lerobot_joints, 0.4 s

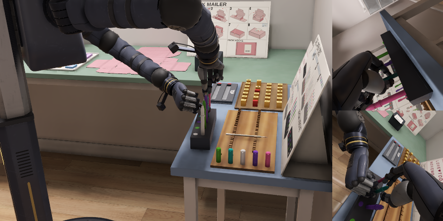R joints 104 64 -129 116 83 -27 0, 470 -225 131, 0 -1 -100, 63 77 -1, 20, tips 15 29 124, 24 64 125, 6 65 126, -10 40 66, -21 39 59. L joints 49 10 -92 79 -12 6 -20, 470 -223 66, 71 -66 -26, 68 73 1, 0, tips 15 -37 124, 16 -56 125, 6 -45 63, -10 -43 56, -22 -42 51. Torso joints 741. Base. Camera -205 -1308 615, 40 83 -39, 89 -45 -5
{"right_j1.pos": 103.6, "right_j2.pos": 64.3, "right_j3.pos": -128.7, "right_j4.pos": 115.6, "right_j5.pos": 83.3, "right_j6.pos": -27.1, "right_j7.pos": 0.2, "right_grip.pos": 21, "right_thumb_x.pos": 15.1, "right_thumb_y.pos": 29.2, "right_thumb_z.pos": 124.1, "right_index_x.pos": 23.6, "right_index_y.pos": 64.2, "right_index_z.pos": 125.3, "right_middle_x.pos": 6.3, "right_middle_y.pos": 64.7, "right_middle_z.pos": 125.5, "right_ring_x.pos": -9.9, "right_ring_y.pos": 40.4, "right_ring_z.pos": 65.9, "right_little_x.pos": -21.0, "right_little_y.pos": 38.7, "right_little_z.pos": 59.3, "left_j1.pos": 48.7, "left_j2.pos": 9.8, "left_j3.pos": -91.9, "left_j4.pos": 79.1, "left_j5.pos": -11.6, "left_j6.pos": 6.2, "left_j7.pos": -20.2, "left_grip.pos": 0, "left_thumb_x.pos": 15.4, "left_thumb_y.pos": -36.6, "left_thumb_z.pos": 123.7, "left_index_x.pos": 16.5, "left_index_y.pos": -55.8, "left_index_z.pos": 124.8, "left_middle_x.pos": 6.3, "left_middle_y.pos": -44.7, "left_middle_z.pos": 62.9, "left_ring_x.pos": -10.1, "left_ring_y.pos": -43.4, "left_ring_z.pos": 55.7, "left_little_x.pos": -22.1, "left_little_y.pos": -41.9, "left_little_z.pos": 50.7, "t1.pos": 740.8, "forward.pos": 0.0, "left.pos": 0.0, "turn_left.pos": 0.0}

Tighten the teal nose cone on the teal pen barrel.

{"right_j1.pos": 94.0, "right_j2.pos": 62.2, "right_j3.pos": -116.3, "right_j4.pos": 104.5, "right_j5.pos": 117.4, "right_j6.pos": -40.2, "right_j7.pos": -53.4, "right_grip.pos": 21, "right_thumb_x.pos": 15.0, "right_thumb_y.pos": 29.2, "right_thumb_z.pos": 124.1, "right_index_x.pos": 24.1, "right_index_y.pos": 63.7, "right_index_z.pos": 125.4, "right_middle_x.pos": 6.3, "right_middle_y.pos": 64.8, "right_middle_z.pos": 125.5, "right_ring_x.pos": -9.9, "right_ring_y.pos": 39.8, "right_ring_z.pos": 66.4, "right_little_x.pos": -20.8, "right_little_y.pos": 38.7, "right_little_z.pos": 59.3, "left_j1.pos": 48.3, "left_j2.pos": 9.7, "left_j3.pos": -91.7, "left_j4.pos": 78.6, "left_j5.pos": -11.8, "left_j6.pos": 6.6, "left_j7.pos": -20.4, "left_grip.pos": 0, "left_thumb_x.pos": 20.4, "left_thumb_y.pos": -56.0, "left_thumb_z.pos": 116.3, "left_index_x.pos": 19.9, "left_index_y.pos": -36.2, "left_index_z.pos": 116.0, "left_middle_x.pos": 6.3, "left_middle_y.pos": -44.7, "left_middle_z.pos": 62.8, "left_ring_x.pos": -10.2, "left_ring_y.pos": -43.7, "left_ring_z.pos": 55.5, "left_little_x.pos": -21.7, "left_little_y.pos": -41.9, "left_little_z.pos": 50.6, "t1.pos": 743.5, "forward.pos": 0.0, "left.pos": 0.0, "turn_left.pos": 0.0}
